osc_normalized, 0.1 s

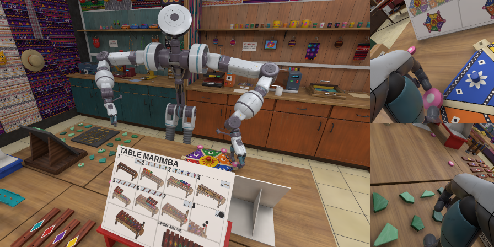R 422 -349 915, 1 0 -100, 74 67 0, 31, tips 24 22 136, 24 94 137, 9 54 93. L 468 581 830, 0 1 -100, -76 -65 -1, 20, tips 24 -30 134, 26 -84 135, 8 -56 79. Base. Camera 1439 609 1536, -85 -32 -43, -35 94 1

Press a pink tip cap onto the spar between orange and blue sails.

[0.000, 0.000, 0.000, 0.000, 0.000, 0.000, 0.47, 0.000, 0.000, 0.000, 0.000, 0.000, 0.000, 0.000, 0.000, 0.000, 0.000, 0.001, -0.010, 0.000, 0.000, 0.000, 0.92, 0.000, 0.000, 0.000, 0.000, 0.000, 0.000, 0.000, 0.000, 0.000, 0.000, 0.000, 0.000]
